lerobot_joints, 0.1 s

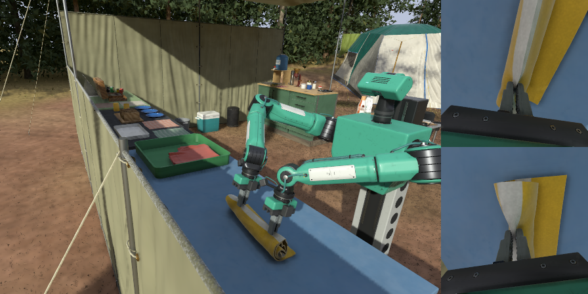R joints 111 24 -122 86 -80 62 -32, 704 -133 82, 24 0 -97, -97 1 -24, 8. L joints 108 16 -117 80 98 -65 -29, 709 63 82, 24 1 -97, -97 1 -24, 6. Torso joints 505. Base. Camera 1278 626 670, -49 -80 -34, -86 51 3
{"right_j1.pos": 111.1, "right_j2.pos": 24.2, "right_j3.pos": -122.1, "right_j4.pos": 86.0, "right_j5.pos": -80.4, "right_j6.pos": 61.7, "right_j7.pos": -32.1, "right_grip.pos": 7, "left_j1.pos": 107.7, "left_j2.pos": 16.3, "left_j3.pos": -117.3, "left_j4.pos": 80.4, "left_j5.pos": 98.2, "left_j6.pos": -65.4, "left_j7.pos": -29.0, "left_grip.pos": 5, "t1.pos": 504.6, "forward.pos": 0.0, "left.pos": 0.0, "turn_left.pos": 0.0}

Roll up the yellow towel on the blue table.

{"right_j1.pos": 113.6, "right_j2.pos": 25.4, "right_j3.pos": -125.0, "right_j4.pos": 92.7, "right_j5.pos": -90.6, "right_j6.pos": 55.7, "right_j7.pos": -22.6, "right_grip.pos": 4, "left_j1.pos": 110.5, "left_j2.pos": 17.2, "left_j3.pos": -120.7, "left_j4.pos": 87.5, "left_j5.pos": 88.4, "left_j6.pos": -59.5, "left_j7.pos": -19.0, "left_grip.pos": 4, "t1.pos": 504.1, "forward.pos": -0.2, "left.pos": 0.2, "turn_left.pos": 0.0}
